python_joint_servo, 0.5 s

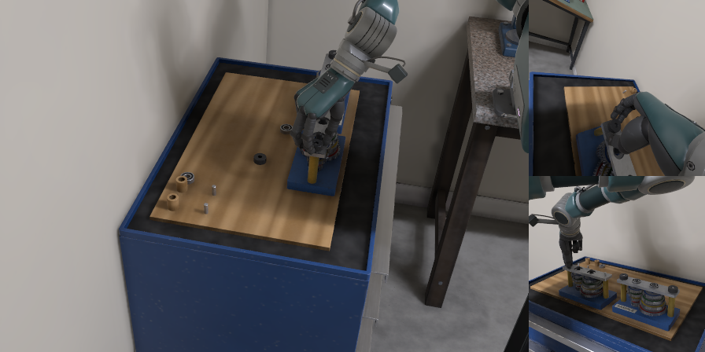R joints 99 52 -119 132 47 -43 54, 419 -47 122, 2 0 -100, 71 71 1, 26, tips 15 27 124, 24 67 125, 6 67 125, -10 42 56, -22 41 51. Torso joints 861. Base. Camera 333 950 831, 14 -77 -62, -98 -21 3
arm.servo_j([1.733, 0.901, -2.076, 2.308, 0.818, -0.756, 0.947])
arm.gripper.move(0.026)
arm.move_thumb(0.015, 0.027, 0.124)
arm.move_index(0.024, 0.067, 0.125)
arm.move_middle(0.006, 0.067, 0.125)
arm.move_ring(-0.010, 0.042, 0.056)
arm.move_little(-0.022, 0.041, 0.051)
torso.move(0.861)
base.move(0.000, 0.000, 0.000)

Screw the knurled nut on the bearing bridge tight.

arm.servo_j([1.969, 0.821, -2.351, 2.155, 1.550, -0.362, -0.016])
arm.move_thumb(0.015, 0.026, 0.124)
arm.move_middle(0.006, 0.068, 0.125)
arm.move_ring(-0.010, 0.040, 0.059)
arm.move_little(-0.021, 0.040, 0.053)
torso.move(0.862)
